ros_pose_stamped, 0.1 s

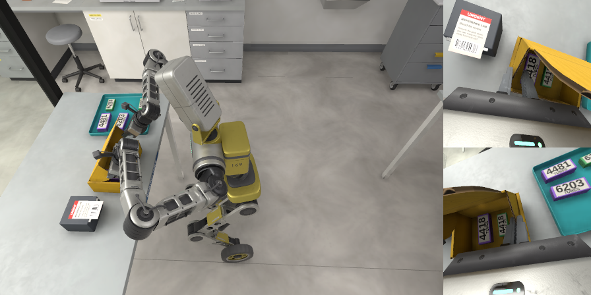R 403 -134 137, 71 -14 -69, -23 -97 -4, 2. L 442 69 135, 57 -10 -82, -12 -99 4, 20. Base. Camera 63 729 1049, -7 -62 -78, -99 13 -2
right_pose: {position: {x: 0.4027, y: -0.1343, z: 0.1370}, orientation: {x: 0.913, y: -0.114, z: 0.391, w: 0.027}}
right_gripper: {position: 0.0017}
left_pose: {position: {x: 0.4423, y: 0.0688, z: 0.1350}, orientation: {x: 0.952, y: -0.051, z: 0.300, w: 0.037}}
left_gripper: {position: 0.0195}
base: {forward: 0.0000, left: 0.0000, turn_left: 0.000}

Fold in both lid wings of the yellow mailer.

right_pose: {position: {x: 0.4029, y: -0.1346, z: 0.1362}, orientation: {x: 0.914, y: -0.116, z: 0.388, w: 0.026}}
right_gripper: {position: 0.0001}
left_pose: {position: {x: 0.4421, y: 0.0685, z: 0.1351}, orientation: {x: 0.952, y: -0.051, z: 0.300, w: 0.037}}
left_gripper: {position: 0.0240}
